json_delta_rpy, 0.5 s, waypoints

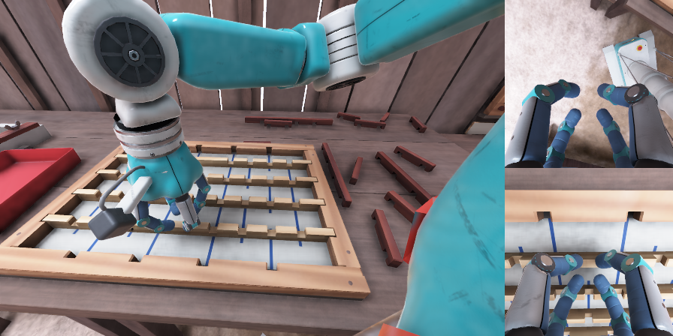R 341 -102 48, 2 0 -100, 100 -2 2, 22, tips 0 -18 122, 19 0 122, 0 17 123, -17 0 122. L 389 303 226, -1 0 -100, 41 -91 0, 31, tips 0 22 123, 22 0 123, 0 -22 123, -22 0 123. Base. Head -43 38. Camera 140 -59 277, 58 -54 -61, -68 -73 0

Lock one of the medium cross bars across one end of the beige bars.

{"right": {"position": {"x": -31.4, "y": -120.2, "z": 15.5}, "rotation": {"roll": -0.4, "pitch": 0.1, "yaw": 32.4}, "grip": 0.22, "thumb": {"thumb_x": 0.0, "thumb_y": -2.0, "thumb_z": 1.0}, "index": {"index_x": 1.0, "index_y": 0.0, "index_z": 1.0}, "middle": {"middle_x": 0.0, "middle_y": 3.0, "middle_z": 0.0}, "ring": {"ring_x": -3.0, "ring_y": 0.0, "ring_z": 1.0}}, "left": {"position": {"x": -0.3, "y": -0.1, "z": 0.0}, "thumb": {"thumb_x": 0.0, "thumb_y": 0.9, "thumb_z": -0.6}, "index": {"index_x": 0.3, "index_y": 0.0, "index_z": -0.3}, "middle": {"middle_x": 0.0, "middle_y": -0.2, "middle_z": -0.3}, "ring": {"ring_x": 0.0, "ring_y": 0.0, "ring_z": -0.3}}}
